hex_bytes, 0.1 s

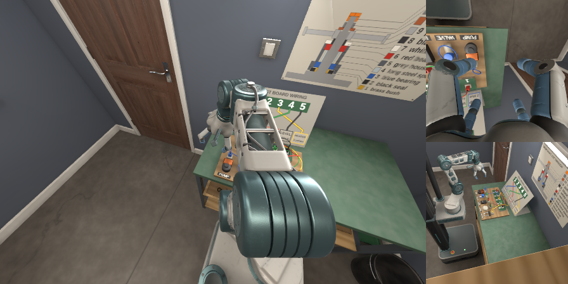R 18 464 396, -14 96 26, -41 -29 86, 117, tips 0 -68 157, 67 0 158, 0 68 158, -68 0 158. Base. Head 20 52. Camera 706, 0 79 61, 100 0 0

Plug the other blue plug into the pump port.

91C83B7DB741800807443800800800800800800800800800800800800800800800800800
